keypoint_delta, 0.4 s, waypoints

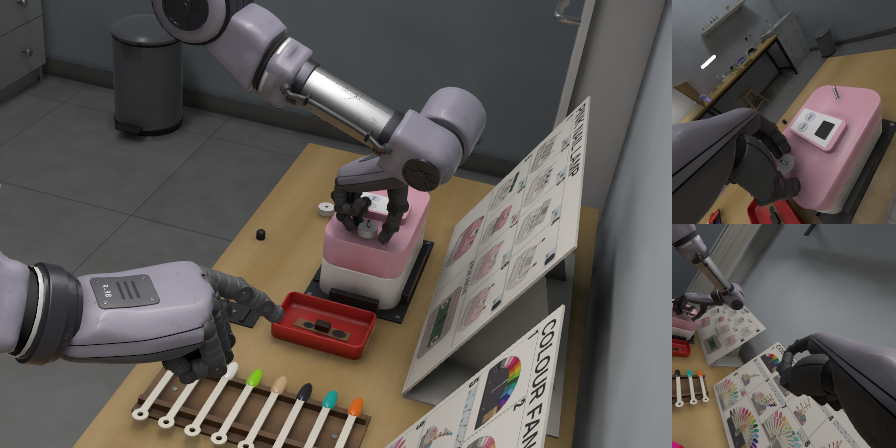R -52 467 526, 44 88 20, 79 -48 37, 0, tips 32 78 95, 26 110 122, 5 41 64, -11 37 59, -27 36 54. L 108 643 1028, 1 100 0, 75 -1 -66, 35, tips 15 -22 124, 23 -71 125, 5 -72 125, -11 -40 66, -27 -37 59. Base. Camera 759, 5 53 85, 100 -10 0

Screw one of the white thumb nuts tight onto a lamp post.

R500500500t500501500i500500500m500500500r500500500l500500500 L500500500489500508510500491t500494500i500507500m500506500r500500500l500500500 B500500500
